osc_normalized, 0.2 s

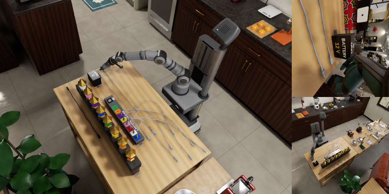R 521 -463 66, -7 -65 -76, 100 1 -10, 14, tips 14 21 90, 14 58 92, 5 36 62. Base. Camera 1064 779 1444, -38 -46 -80, -82 58 5

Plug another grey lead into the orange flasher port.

[0.001, -0.024, -0.090, -0.019, 0.013, 0.007, 0.64, 0.000, 0.000, 0.000, 0.000, 0.000, 0.000, 0.000, 0.000, 0.000, 0.000, 0.000, 0.000]
